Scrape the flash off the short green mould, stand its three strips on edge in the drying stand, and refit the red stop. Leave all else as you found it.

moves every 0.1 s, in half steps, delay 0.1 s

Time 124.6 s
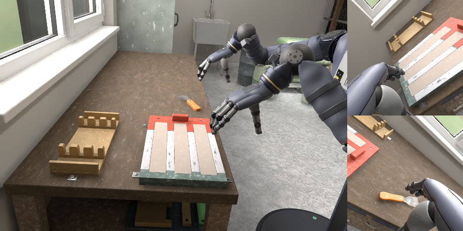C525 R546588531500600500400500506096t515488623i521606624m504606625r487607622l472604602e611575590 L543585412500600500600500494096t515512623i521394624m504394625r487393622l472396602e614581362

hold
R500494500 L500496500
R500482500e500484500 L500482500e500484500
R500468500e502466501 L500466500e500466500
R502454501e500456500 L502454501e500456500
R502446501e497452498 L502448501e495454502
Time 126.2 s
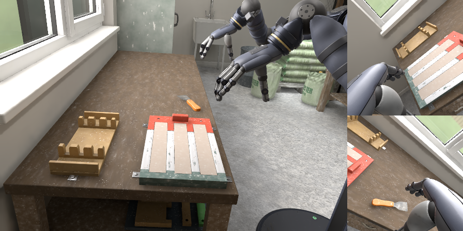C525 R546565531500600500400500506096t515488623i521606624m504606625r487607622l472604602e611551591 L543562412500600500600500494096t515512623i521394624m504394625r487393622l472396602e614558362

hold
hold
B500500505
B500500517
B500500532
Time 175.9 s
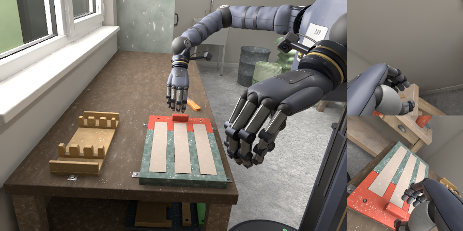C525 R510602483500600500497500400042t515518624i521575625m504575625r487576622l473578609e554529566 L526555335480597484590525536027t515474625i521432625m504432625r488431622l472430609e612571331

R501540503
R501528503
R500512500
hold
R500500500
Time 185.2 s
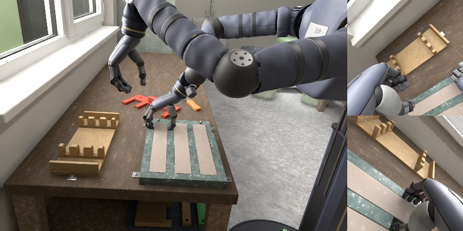C525 R493615466500600500400500500050t515514624i521579625m504579625r488579622l472581609e540539539 L474566435542591500591458500027t515474625i521432625m504432625r488431622l472430609e530540382

Rt500504500i500495500m500495500r500495500l500494500
Rt500504500i500495500m500495500r500495500l500494500
Rt500504500i500495500m500495500r500494500l500494500
Rt500499500i500499500m500499500r500494500
Rt501515498i500494499m500497499r500498499
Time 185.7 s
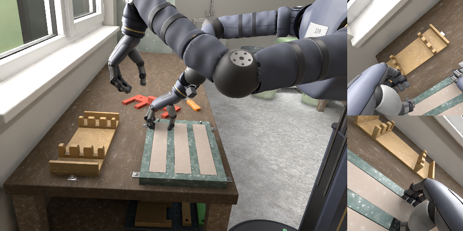C525 R493615466500600500400500500042t515516625i521574626m504574626r487573622l472573609e540539539 L474566435542591500591458500027t515474625i521432625m504432625r488431622l472430609e530540382

Rt502530492i499486497m500493498r500496499
Rt504541486i499481495m500490497r500494498
Ri499481495r501494499
Rt504539486i500478494m501487496l500497500
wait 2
Rt503539486m500487496
Rl500493500
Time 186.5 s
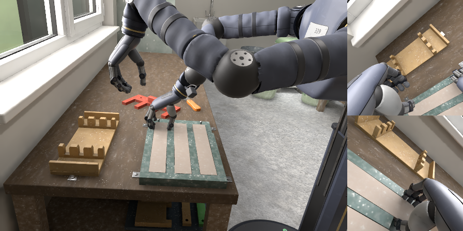C525 R493615466500600500400500500039t516520624i522573625m505573625r488574622l472569609e540539539 L474566435542591500591458500027t515474625i521432625m504432625r488431622l472430609e530540382

Rl500488499
Rl501489499
Rl502490498
hold
hold
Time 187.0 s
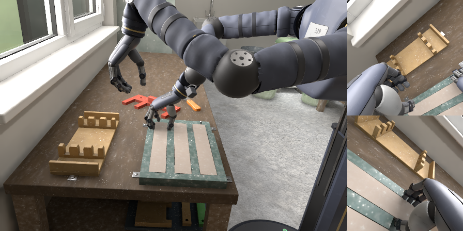C525 R493615466500600500400500500039t516519624i522573625m504573625r488574622l474555608e540539539 L474566435542591500591458500027t515474625i521432625m504432625r488431622l472430609e530540382

hold
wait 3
R499488502496502500500 L506510501501500498500
R499474502489502499500 L513522501
R499454506482500499500 L515526502
R501438507476500502500 L513522501500502500500
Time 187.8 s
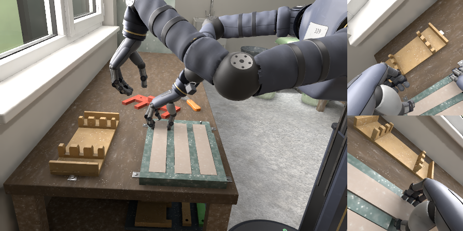C525 R493612466500600495400500500039t515519624i522573625m504573625r488573622l474553607e541537543 L476569435543590500590457500027t515474625i521432625m504432625r488431622l472430609e531543381

R499436506477500512500 L511514501
R499444502481500521500e517488539
R499460497489500528500
R498476495495500534500
R498484492497500537500
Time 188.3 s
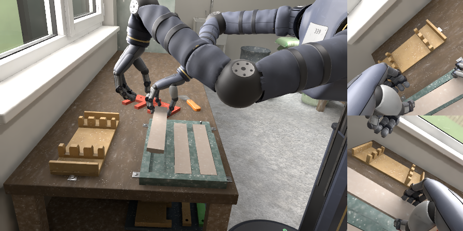C525 R492598466483597481402483500039t516519624i522573625m504573625r488573622l474553607e545537551 L477572435543590500590457499027t515474625i521432625m504432625r488431622l472430609e531544380

R499486493498500540500l501500500
R499486493498500540500
R499486493499500538500e504528493
R499486493499500538500e501524489
R498486492499500538500e502528488
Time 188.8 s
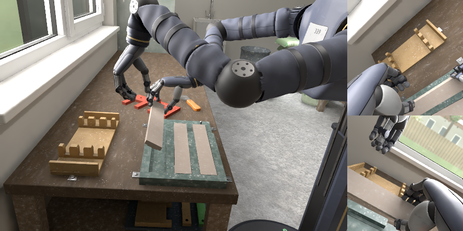C525 R490594464450584481414449500039t515519624i522573625m504573625r488573622l475553607e546544550 L477572435543590500590457499027t515474625i521432625m504432625r488431622l472430609e531544380

R497488494499500538500e503532486
R497486494498502540500e502528485
R497488494498500540500
R497488494499500538500
R497488494498500536500
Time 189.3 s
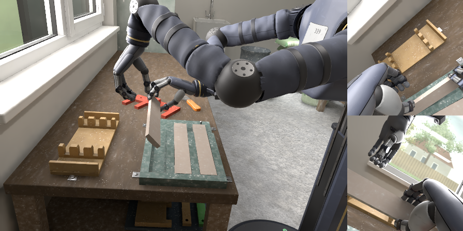C525 R488590462423561481438421500039t515519624i522572625m504573625r488573622l475553607e547552546 L477572435543590500590457499027t515474625i521432625m504432625r488431622l472430609e531544380

R496490495499500531500e499518481
R497492496498500524500e496512482
R499494497498500515500
hold
R500496500498500503500
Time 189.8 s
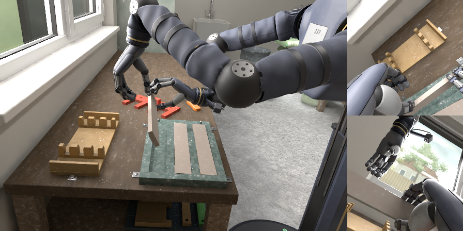C525 R486587461411542482457410500039t514519624i522572625m504573625r488574622l475553607e547555543 L477572435543590500590457499027t515474625i521432625m504432625r488431622l472430609e531544380

hold
hold
hold
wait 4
L507506499500496500500t500501500i500499500m500499500r500499500l500499500
L513516501500494500500
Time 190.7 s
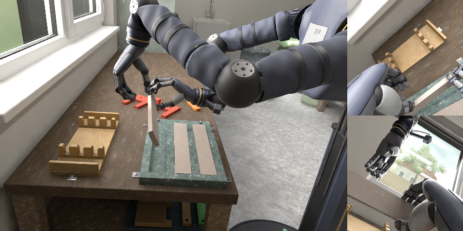C525 R486587461411542481458409500039t514519624i522572625m504573625r488574622l475553607e547555543 L477572435543590500590457500027t515474625i521432625m504432625r488431622l472430609e531545380

L521530500500490500500
L526538499500488500500t500501500
L523538499500490500500
L518532501
L514526503
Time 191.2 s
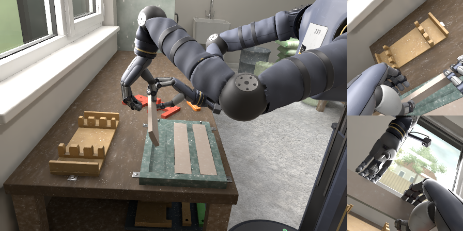C525 R486587461411542481458409500039t514519624i522572625m504573625r488574622l475553607e547555543 L483580435542590503590457507029t515475624i521431625m504431625r488431622l472429609e535552376

L511520501
hold
L503502499
hold
hold
Lt501492500i500508500m500507500
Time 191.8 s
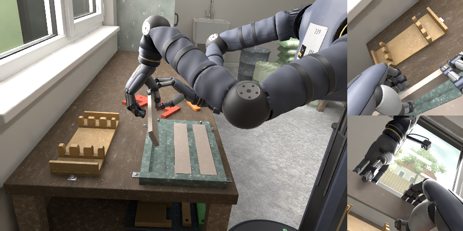C525 R486587461411542482458409500039t514519624i522572625m504573625r488574622l475553607e547555543 L485584435543590504590457507029t515475624i521431625m504431625r488431622l472429609e535553376

Lt503476496i500515495m500515494
Lt503475495i500515495m500515494
Lt503477493i500515494m501514493
Lt504470488i499515494m501514492
R503500499498500499500 Lt504468484
hold
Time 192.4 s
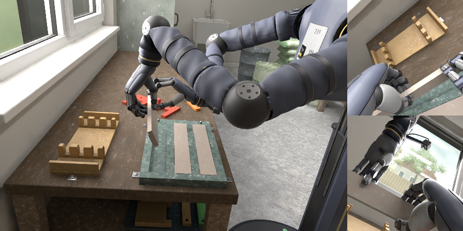C525 R486587461411541482458409500039t514519624i522572625m504573625r488574622l475553607e547555543 L485584435543590503590457507008t517464624i522441623m505441622r488431622l472429609e535553376

Lt504468484
hold
Lt504469485i500515493
hold
hold
Rt502521495i499489497m500494498r500497500
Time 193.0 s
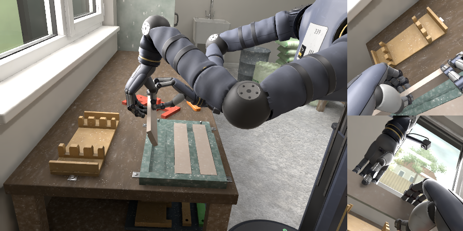C525 R486587461411542482458409500039t514519624i522572625m504573625r488574622l475553607e547555543 L485584435543590503590457507007t517463624i524441623m505441622r488431622l472429609e535553376

Rt501500500i500499500m500499500r500499500
R500500500t500499500i500502500m500501500r500502500l500502500
R500500500500500500500t500498500i500503500m500503500r500503500l500503500
Rt500498500i500504500m500505500r500505500l500504500
Rt501493499i500507500m500508500r500508500l500509501 L500498500
Rt501488499i500513500m500513500r500512500l497524504
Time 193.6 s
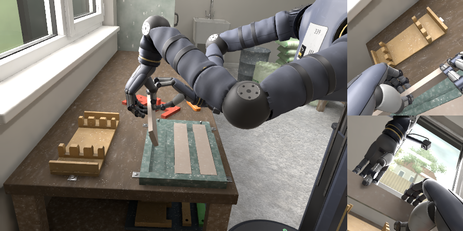C525 R486587461411542482458409500047t514515625i522576625m504577625r488578622l475556607e547555543 L485584435543590504590457507007t518463624i524441623m505441622r488431622l472429609e535553376

R502498501t501492500i500509500m500509500r500508499l498528503 L498498499
R509496508m500504500l498522500 L490500501500500504500
R521490516t500501500l500511498 L478500506501502507500
R537484528499500497500l500505499 L459502511500504512500
R548482536501500494500t500501500e513480542 L438502516499506518500
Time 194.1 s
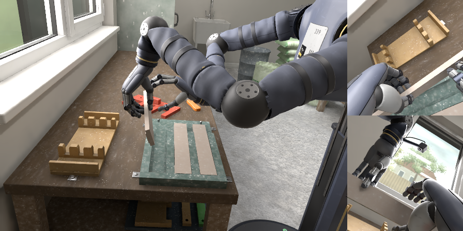C525 R491585464411542481457410500065t515507624i522586626m504587625r488587621l473588609e548555547 L479585436538592503592462506007t518463624i524441623m505441622r488431622l472429609e535553378

R540494527504502481500 L425504520498508524500
R525508509506504469500 L415506521499508527500
R517516498506504464500 L410508521499508530500
R515518494506504464500 L411508519499508530500e488484534
R514520496504502463500 L425518515500508525500
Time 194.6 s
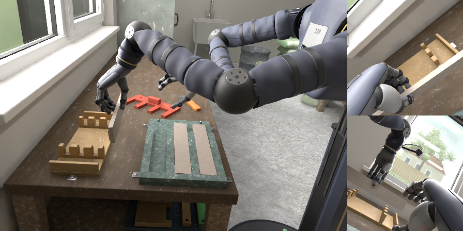C525 R499588467425565486435424498065t515507624i522586626m504587625r488587621l473589609e549551552 L456587442516599500599484499007t518463624i524441623m505442622r488430622l472429609e531549387

R515518497504502463500e492482498 L442524513501506519500
R515518497506504464500 L470528508500502512500
R515520494506504464500 L489524503
R512520495506502464500 L498514499501500503500
R514520496505502462500e491484491
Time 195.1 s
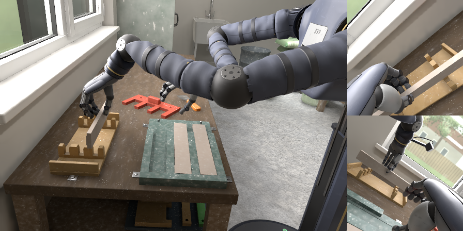C525 R503594467450586491413450498065t515507624i522586626m504587625r488587621l473589609e548548551 L448594443507600500600493497007t518463624i524441623m505442622r488430622l472429609e531550392

R513520498505504462500e490484490
R513520498506504464500e490486490
R512520495506504464500e489488487
R512520495506502464500e491490488
R511520497505502466500e492494489
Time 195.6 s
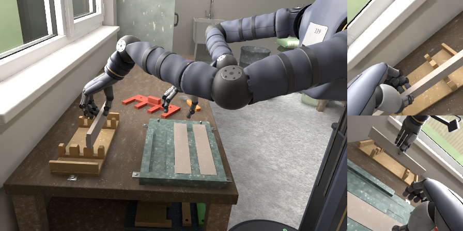C525 R508601466483598497402482499065t515507624i522586626m504587625r488587621l473589609e545545548 L447594444507600500600493496007t518463624i524441623m505442622r488430622l472429609e531550391

R511518497505502471500e492496489
R508512498503502479500e494496490
R505506498501502487500
hold
R503500499501500498500
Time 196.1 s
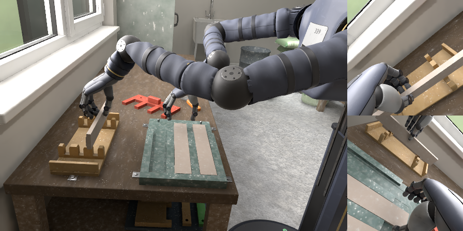C525 R510604465500600499400500500065t515507624i522586626m504587625r488587621l473589609e544544546 L447594443507600500600493496007t518463624i524441623m505442622r488430622l472429609e531550391

R502500501
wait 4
L502496501
hold
hold
hold
R500514500t500502500r500495500l500495500 L502506497502502497500
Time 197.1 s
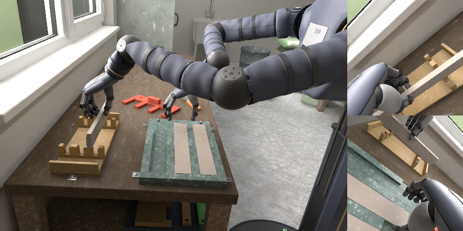C525 R510604466500600500400500500065t515507624i522586626m504587625r488587621l473589609e544544546 L448593444507600500600493496007t518463624i524441623m505442622r488430622l472429609e531550391

R500530500t501512500i499495500m500497500 L503514495503502495500
R500540500t500504500i499497500r500497500l499500500 L500528496
R500544500t501510500i499495500m500497500r500499500l499500500 L501536498
R502538501t501521497i500488499m500492499 L502540501
R502526501t500498500i500499500m500498500 L500536500
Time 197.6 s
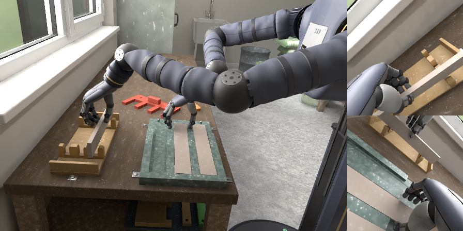C525 R510613466500600500400500500052t515516624i521582626m504583625r488583621l472585610e545548545 L448600443509600501599491495007t518463624i524441623m505442622r488430622l472429609e532553392

Rt499492500 L500528500
Rt500489500i500506500 L500520500
R498502499t500495500i500502500 L499510502
Rt500499500
hold
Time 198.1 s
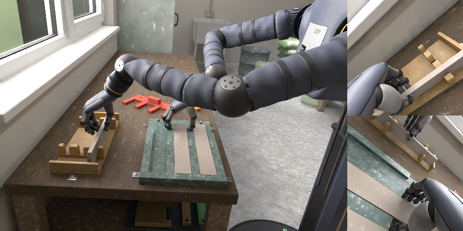C525 R510615466500600500400500500056t515511624i521582625m504582625r488583621l472584610e546550545 L448606443509600501599491495007t518463624i524441623m505442622r488430622l472429609e533555393

hold
Rt500505500i500496500m500496500r500496500l500498500 Lt502476490i498511495m500510495
Rt500506500i500495500m500495500r500495500l500497500 Lt500491498i499504499m500503499
Ri500495500m500495500r500495500 Lt500501500i500499500m500499500r500499500l500499500
Rt500504500i500495500m500495500r500495500l500497499 Lt500502500i501498500m500498500r500497500l500497500
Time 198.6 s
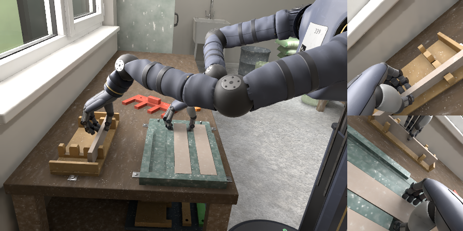C525 R510615466500600500400500500046t515516624i521577626m504577625r488578621l472581610e546550545 L448606443509600501599491495009t518465625i523440623m504441622r488430622l472429609e533555393

Rt500504500i500495500m500495500r500495500l500497499 Lt500503499i501497500m500497500r500496500l500496500
Ri500495500m500495500r500495500l500496500 Lt500503499i501497500m500497500
Rt500506499i500497499m500499499r500495500l500493500 Li500497500r500501500l500501500
Rt502522496i500490498m500496499r500498500 Lt499506500i499497501m500498501r500503500l500503500
Rt503536489i500483496m500492498r500496499 Lt498505500i498498501m500498502r500505500l500505500
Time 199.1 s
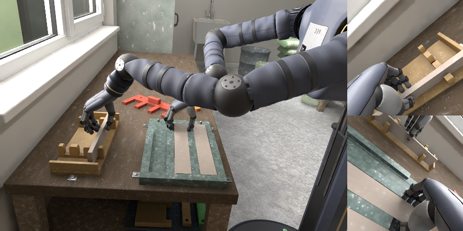C525 R510615466500600500400500500041t515518624i521573625m504574625r488573622l473573609e546550545 L448606443509600501599491495018t518469624i524436623m504437622r488428622l472427609e533555393

Rt504539486i500481495m500491497r500495499 Li498499501m500497502r500504500l500504500
Rt504539486i499478494m500488497l500498500 Lt498502500i498499501m500498502
Rl500497500 Lm500498501
Rt503538486 Li499499501
R500500500m501487496
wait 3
L500502500
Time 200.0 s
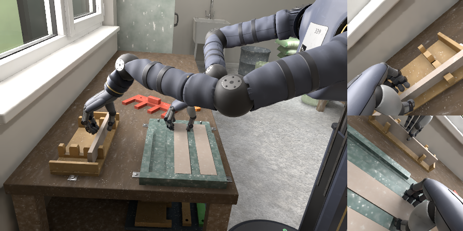C525 R510615466500600500400500500039t515520624i520574625m504574625r488574622l473570609e546550545 L448606443509600501599491495025t516473624i521433625m504434625r488432622l472430609e533555393

hold
hold
hold
Rl500488499
hold
Rl500489499 L500500500
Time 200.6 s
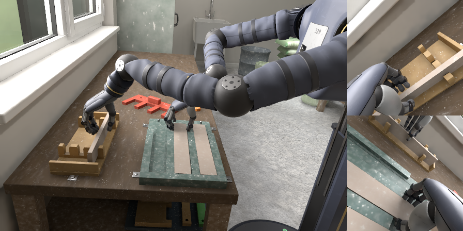C525 R510615466500600500400500500039t515520624i520574625m504574625r488574622l472561608e546550545 L448606443509600501599491495025t516473624i521433625m504434625r488432622l472430609e533555393

Rl502492499
hold
hold
hold
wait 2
R499488502496500500500 L500486500
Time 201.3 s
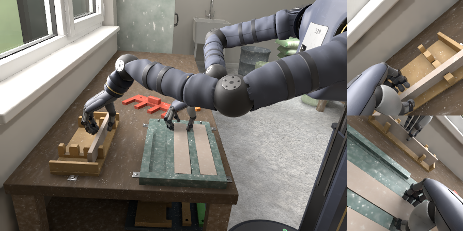C525 R510615466500600500400500500039t515520624i520574625m504574625r488574622l474553607e546550545 L448606443509600501599491495025t516473624i521433625m504434625r488432622l472430609e533555393

R501474503490500501500e504484521 L500470500
R500454504481502501500e510478535 L505444498501500498500
R498438508476502502500e516476546 L514426496500500496500
R494434506478500511500 L535420490498498487500
R490442501481500521500l500500499 L559426485498498478500
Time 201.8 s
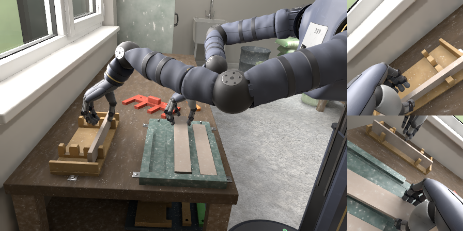C525 R510605466498599486400498500039t516520624i520574625m504574625r488574621l474553607e548546553 L450594442512599501599488496025t516473624i521433625m504433625r488432622l472430609e531550389

R483462497488500530500 L574432479499498474500e498474462
R479476493496500537500t502538486 L580438476498498471500
R479484493499500538500 L580442476498498471500
R479486493499500538500 L572448478498496471500
R478486494499500538500l500500501e503520490 L552460485498498478500
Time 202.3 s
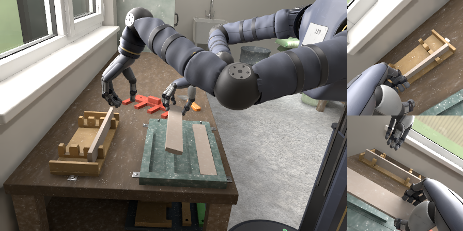C525 R503596465469593481405468500039t516520624i520574625m504574625r488573621l475552606e551549554 L471576437534594500594466499025t515473624i521433625m504433625r488432622l472431609e531545381

R478486494499500538500e502520488 L533476494499500486500
R478486494498500540500e502520488 L518490496
R479488493498502540500
R477486492499500538500
R476486493499500538500
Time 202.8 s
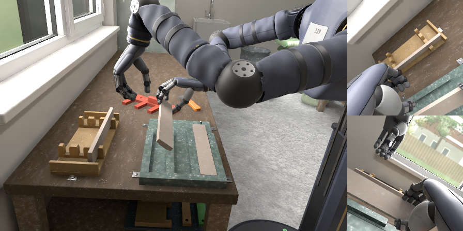C525 R496592463438576481423436500039t515520624i520573625m504574625r488574621l475552607e551555551 L477572435542591500591458500025t515473624i521433625m504433625r488432622l472431609e531544379

R476486493498500540500e500520484
R478488494496500539500e497518480
R478490494498500536500e497516480
R480490495499502531500e497514477
R484492496498500524500
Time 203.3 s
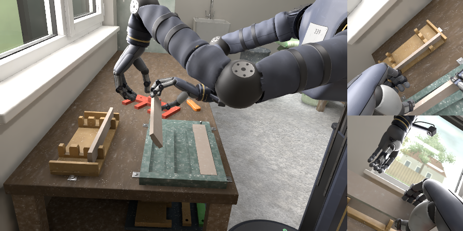C525 R489588462415550482449414500039t514519624i520573625m504574625r488574622l475552607e550559546 L477572435542591500591458499025t515473624i521433625m504433625r488432622l472430609e531544380

R493494496498500515500 L500500500
hold
R500498500498500503500
hold
hold
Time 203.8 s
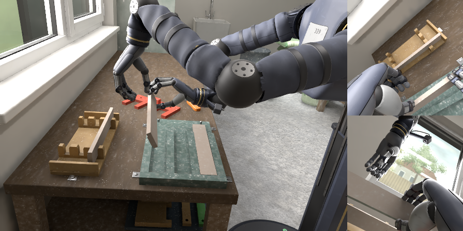C525 R487587461411541482458409500039t513519624i520573625m504574625r488574622l475552607e550561545 L477572435542591500591458499025t515473624i521433625m504433625r488432622l472430609e531544380

R500498500498500499500 L506508501500496500500t500502500i500498500m500498500r500498500l500498500
L513518501500494500500
L521530500502492501500
L524538498502490501500
L523538499502492501500
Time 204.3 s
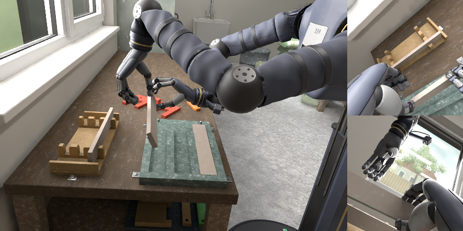C525 R487587461411541481458409500039t513519624i520573625m504574625r488574622l475552607e550560545 L479575435542591502591458503029t515475624i521432625m504432625r488431622l472429609e533547378

L520534502
L513526501
L509520500
L504510500
hold
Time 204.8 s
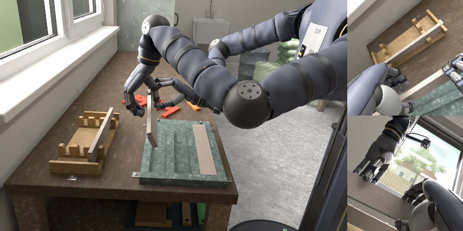C525 R487587461411541481458409500039t513519624i520573625m504574625r488574622l475552607e550560545 L484584435541591504591458506029t515475624i521431625m504432625r488430622l472429609e536553375

hold
Lt500492500i500507500m500508500
Lt503477497i500515496m500515494
Lt503476495i500515495m500515493
Lt504476493i499515494m500514492
Lt504471488i499515493m501514492
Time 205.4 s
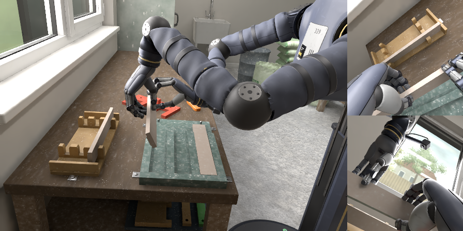C525 R487587461411541482458409500039t513519624i520573625m504574625r488574622l475552607e550560545 L484584435542591504591458506009t516464624i522441624m504441622r488430622l472429609e536554375

Lt504468486
hold
hold
hold
Rt502521496i500489498m500494499r500497500
Rt499500500i500499500m500499500r500499500
